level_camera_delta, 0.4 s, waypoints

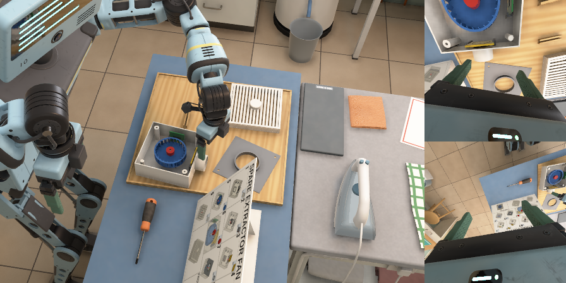R -242 904 581, 0 100 0, 21 0 98, 110. L 50 1330 1002, -1 100 0, 55 0 83, 100. Base. Camera 1434, 3 80 60, 100 -4 0

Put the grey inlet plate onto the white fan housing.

R500500500 L585535497500426500500 B500500500
